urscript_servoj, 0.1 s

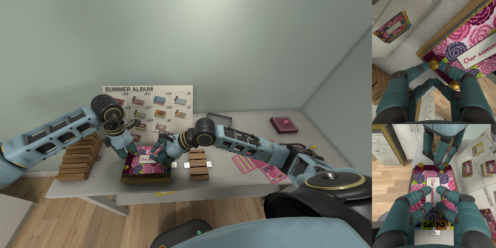R joints 25 45 -46 129 61 -56 78, 397 -8 101, 25 73 -64, 95 -32 1, 8, tips 18 -12 131, 19 12 131, -19 11 131, -19 -11 131. L joints 77 30 -83 97 -101 98 -83, 455 106 88, -5 10 -99, -85 -52 -1, 12, tips 20 13 129, 19 -15 131, -19 -6 130, -19 3 130. Torso joints 668. Base. Head -20 49. Camera 123 -28 566, 62 -23 -75, -34 -94 0
servoj([0.4360, 0.7883, -0.8003, 2.2461, 1.0613, -0.9772, 1.3536]) # right
rq_move(237) # right
set_thumb([0.018, -0.012, 0.131]) # right
set_index([0.019, 0.012, 0.131]) # right
set_middle([-0.019, 0.011, 0.131]) # right
set_ring([-0.019, -0.011, 0.131]) # right
servoj([1.3438, 0.5310, -1.4474, 1.6895, -1.7600, 1.7082, -1.4456]) # left
rq_move(228) # left
set_thumb([0.020, 0.013, 0.129]) # left
set_index([0.019, -0.015, 0.131]) # left
set_middle([-0.019, -0.006, 0.130]) # left
set_ring([-0.019, 0.003, 0.130]) # left
set_torso([0.668])
set_base([0.000, 0.000, 0.0000])
set_head([-0.3500, 0.8496])

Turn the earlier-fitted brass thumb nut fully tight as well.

servoj([0.4317, 0.7815, -0.8080, 2.2296, 1.0601, -0.9695, 1.3430]) # right
rq_move(238) # right
set_middle([-0.019, 0.015, 0.132]) # right
set_ring([-0.019, -0.013, 0.132]) # right
servoj([1.3466, 0.5314, -1.4495, 1.6830, -1.7610, 1.6968, -1.5226]) # left
rq_move(255) # left
set_thumb([0.018, -0.014, 0.114]) # left
set_index([0.021, 0.028, 0.098]) # left
set_middle([-0.019, 0.032, 0.097]) # left
set_ring([-0.019, -0.034, 0.097]) # left
